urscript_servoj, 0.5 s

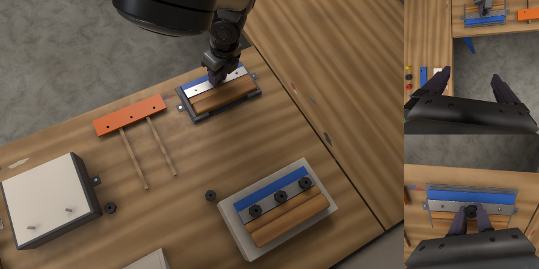R joints 84 40 -124 83 -52 0 -150, 491 -314 911, 0 0 -100, 97 25 0, 25. L joints 81 23 -86 90 -66 -6 -129, 529 -16 1107, 13 -40 -91, -96 18 -21, 94. Torso joints 580. Base. Camera 225 -660 1552, 21 30 -93, 89 -46 5
servoj([1.4611, 0.7024, -2.1695, 1.4463, -0.8995, -0.0085, -2.6250]) # right
rq_move(186) # right
servoj([1.4058, 0.3956, -1.5033, 1.5681, -1.1459, -0.0995, -2.2576]) # left
rq_move(0) # left
set_torso([0.580])
set_base([0.000, 0.000, 0.0000])

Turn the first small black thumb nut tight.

servoj([1.3946, 0.7297, -2.0496, 1.4289, -0.9668, -0.0514, -2.1587]) # right
rq_move(254) # right
set_base([0.000, 0.000, 0.0002])
